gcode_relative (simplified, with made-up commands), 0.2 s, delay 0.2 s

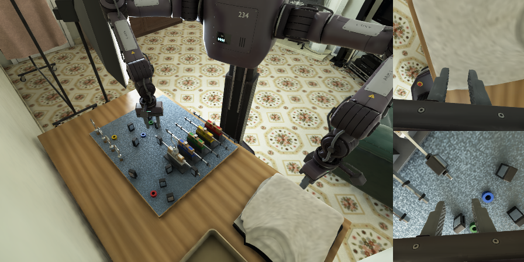R 418 -227 864, -1 0 -100, 56 -83 0, 39. L 427 431 926, 0 0 -100, 85 -53 0, 28. Base. Camera 913 281 1542, -60 -34 -73, -49 87 0

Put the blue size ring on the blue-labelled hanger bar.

T1 G91 G1 X3.8 Y-21.8 Z-12.9 A0.1 B0.1 C-3.7 S39.1
